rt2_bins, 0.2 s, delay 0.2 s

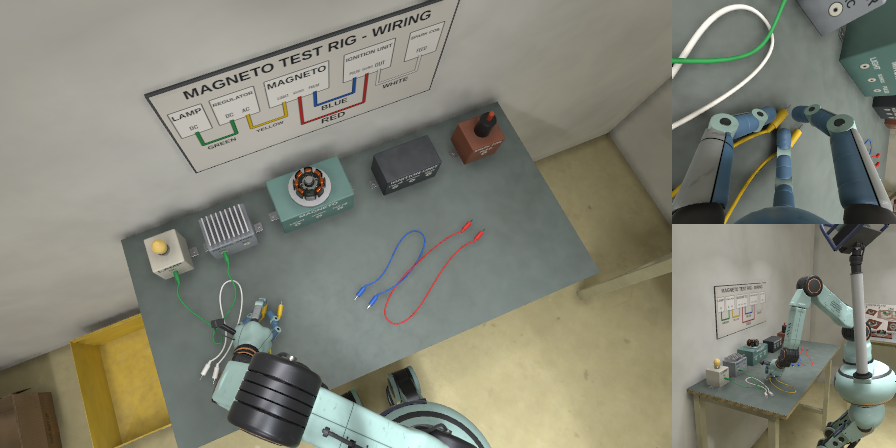R 395 215 845, 64 -35 -69, -12 -92 36, 22, tips 0 -19 147, 16 9 147, -17 10 146. Base. Camera 179 115 2003, 29 -13 -95, -38 -93 1

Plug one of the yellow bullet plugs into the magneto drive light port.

0 128 128 127 128 128 128 238 128 131 129 127 127 129 130 127 129 128 128 128
